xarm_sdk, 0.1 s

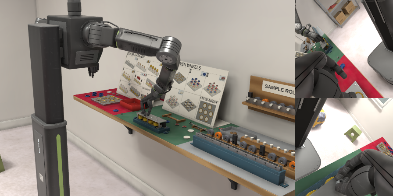R 347 -178 66, 0 -2 -100, -39 92 -2, 2, tips 12 31 104, 20 45 105, 5 46 104, -8 34 50, -18 33 45. L 313 357 181, 0 0 -100, 14 99 0, 18, tips 13 -18 104, 13 -61 106, 6 -37 62, -8 -34 55, -18 -33 50. Base. Camera -704 -1614 640, 57 78 -27, 81 -59 1
right.set_servo_cartesian([347.2, -178.0, 66.1, -179.1, -0.4, -156.8])
right.set_gripper_position(17)
right.move_thumb(11.9, 31.3, 104.3)
right.move_index(20.3, 45.3, 104.9)
right.move_middle(5.3, 45.7, 104.5)
right.move_ring(-8.3, 33.7, 49.8)
right.move_little(-17.7, 32.9, 44.7)
left.set_servo_cartesian([312.5, 356.9, 180.5, 180.0, -0.1, 171.8])
left.set_gripper_position(191)
left.move_thumb(12.7, -18.1, 104.3)
left.move_index(12.6, -60.8, 105.6)
left.move_middle(5.6, -36.8, 62.2)
left.move_ring(-8.1, -33.7, 55.2)
left.move_little(-17.6, -32.9, 50.2)
base.move(0.0, 0.0, 0.0)

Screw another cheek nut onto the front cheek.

right.set_servo_cartesian([346.5, -177.5, 66.8, -179.4, -0.1, -190.3])
right.set_gripper_position(0)
right.move_thumb(14.1, 40.9, 101.4)
right.move_index(19.1, 41.4, 103.5)
right.move_middle(4.9, 41.8, 103.1)
right.move_ring(-8.3, 33.8, 48.5)
right.move_little(-17.6, 33.6, 43.4)
left.set_servo_cartesian([312.6, 357.0, 180.5, 179.8, -0.1, 171.8])
left.set_gripper_position(188)
left.move_thumb(12.9, -17.9, 104.6)
left.move_index(12.5, -60.5, 105.4)
left.move_middle(5.6, -36.8, 62.4)
left.move_ring(-8.1, -33.9, 54.4)
left.move_little(-17.4, -32.9, 50.4)
